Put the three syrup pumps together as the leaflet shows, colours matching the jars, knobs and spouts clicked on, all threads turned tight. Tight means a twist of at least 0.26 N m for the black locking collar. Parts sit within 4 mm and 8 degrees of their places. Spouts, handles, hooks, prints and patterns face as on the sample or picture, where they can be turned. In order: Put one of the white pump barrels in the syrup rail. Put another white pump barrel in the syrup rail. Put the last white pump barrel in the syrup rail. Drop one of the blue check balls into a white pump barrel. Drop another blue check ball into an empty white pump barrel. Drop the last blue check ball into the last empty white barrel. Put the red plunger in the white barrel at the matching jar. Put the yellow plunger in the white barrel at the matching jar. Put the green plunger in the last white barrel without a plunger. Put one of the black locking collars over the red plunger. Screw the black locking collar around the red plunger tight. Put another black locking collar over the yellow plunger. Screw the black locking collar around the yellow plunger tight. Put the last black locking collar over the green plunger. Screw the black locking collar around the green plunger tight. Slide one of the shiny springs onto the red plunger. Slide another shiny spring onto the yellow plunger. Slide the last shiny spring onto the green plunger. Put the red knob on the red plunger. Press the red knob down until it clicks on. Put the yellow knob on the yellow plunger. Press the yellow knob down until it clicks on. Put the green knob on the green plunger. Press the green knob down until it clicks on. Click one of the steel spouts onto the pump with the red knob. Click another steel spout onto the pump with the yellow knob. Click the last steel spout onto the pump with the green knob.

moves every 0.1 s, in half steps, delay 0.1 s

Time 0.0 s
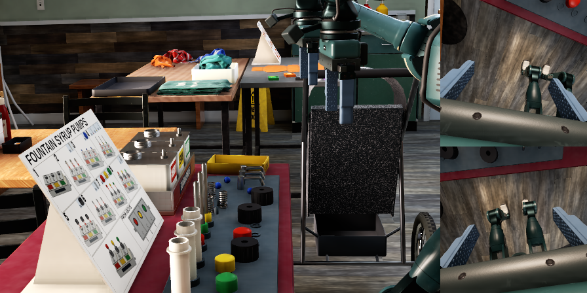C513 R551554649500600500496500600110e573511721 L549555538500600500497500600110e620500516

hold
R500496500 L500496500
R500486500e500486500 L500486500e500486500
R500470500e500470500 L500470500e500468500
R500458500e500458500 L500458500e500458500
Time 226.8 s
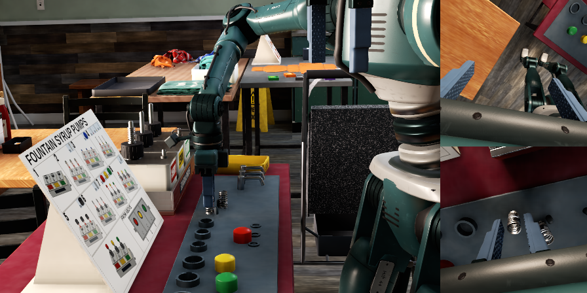C513 R490618619500600500509500600022e514521678 L534524464500600501475499597110e604479438

hold
hold
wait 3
R500486500
R500470500
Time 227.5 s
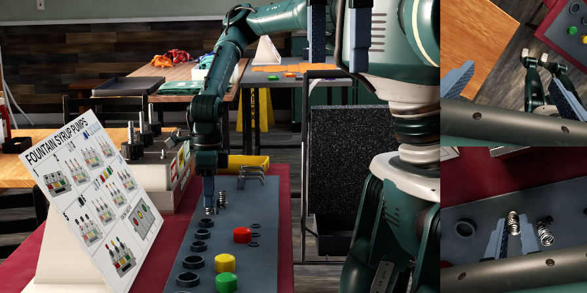C513 R490618619500600500509500600018e515521678 L534524464500600501475499597110e604479438

R495456504
R492444512
R482430526
R470420539
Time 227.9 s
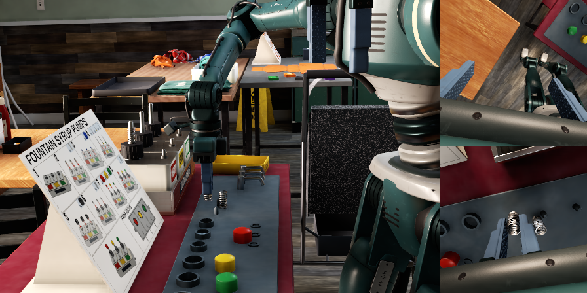C513 R489606621500600499509501600018e520517683 L534524464500600501475499597110e604479438

R463420548
R460426552
R457430555
R453432558
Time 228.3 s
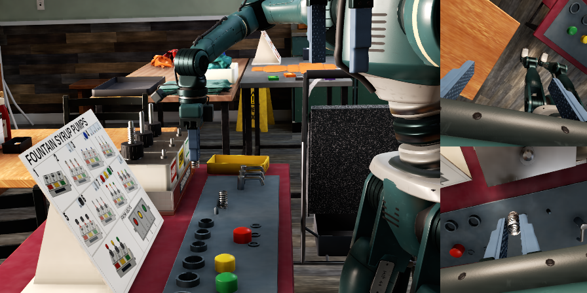C513 R480589631500600499508501600018e528513688 L534524464500600501475499597110e604479438

R452436561
R451440563
R448442567
R446446567
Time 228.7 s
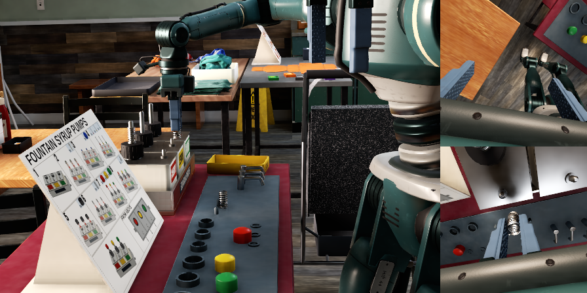C513 R469575645500600499508501600018e531511689 L534524464500600501475499597110e604479438

R444452568
R443460571e482486492 Le498500501
R444470572
R445478570
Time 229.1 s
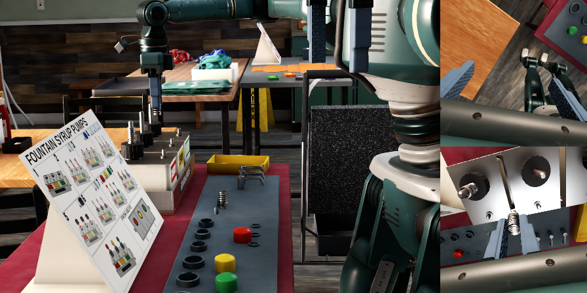C513 R457565660500600499508501600018e527508687 L534524464500600501475499597110e604479438

R458494554
R472506534
R487508516
hold
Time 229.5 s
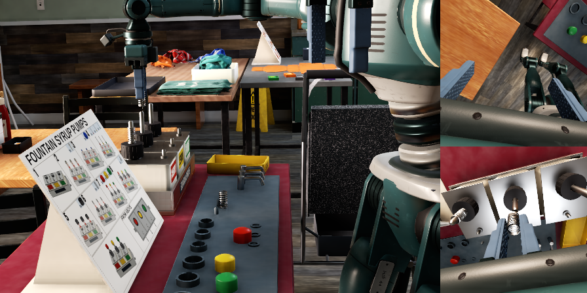C513 R448564670500600499508501600018e523508685 L534524464500600501475499597110e604479438

R500500500
hold
R500502500
R500510500
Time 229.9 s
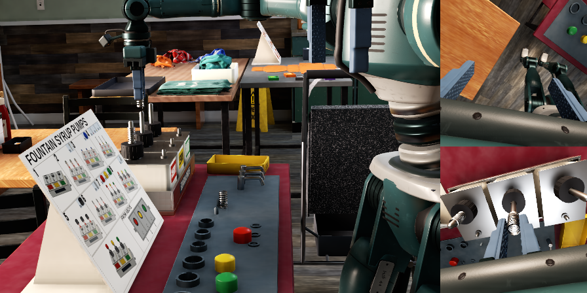C513 R448564670500600500508501600018e523508685 L534524464500600501475499597110e604479438

R502520499
R502530499
R500538500
R500550500
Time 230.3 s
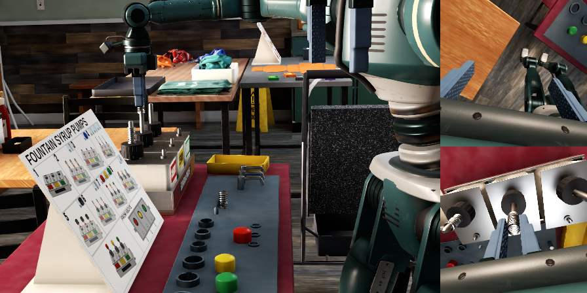C513 R448570670500600500509501600018e522509685 L534524464500600501475499597110e604479438

R500558500
R500546500
R500528500
R500512500
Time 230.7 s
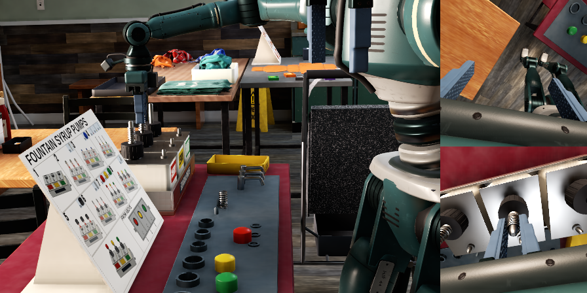C513 R448580670500600499509501600018e522511684 L534524464500600501475500597110e604479438

hold
hold
R500500500502502499511
hold
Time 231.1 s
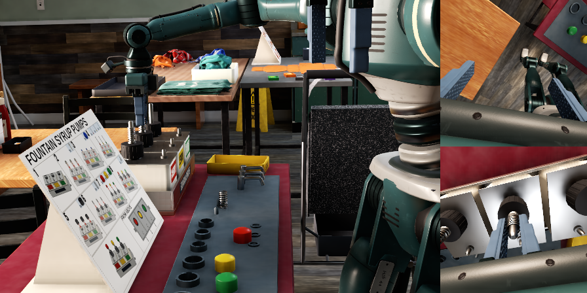C513 R448580670500600500509500600022e521512684 L534524464500600501475499597110e604479438

R500500500500500500500
hold
R500498500
R500482500
R501462497
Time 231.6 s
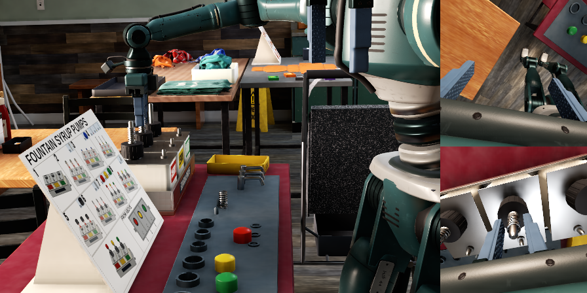C513 R449580670500600500509500600029e522511684 L534524464500600501475499597110e604479438

R511440489500504500500
R524430478500508500504
R547462459500512500500
R568506442500514500500
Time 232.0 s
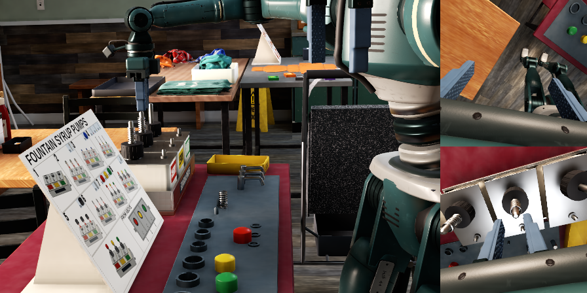C513 R452567667499600500513500599033e527510687 L534524464500600501475499597110e604479438

R575536438500516500500
R570552437499516498500
R567560440499516498500
R566564443497518499500
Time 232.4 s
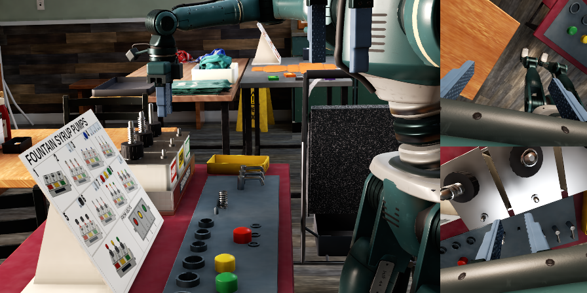C513 R468576654500600501525499597033e534512690 L534524464500600501475499597110e604479438

R564566444497518499500
R562568444500516500500
R562568444500516500500
R563568446499516498500
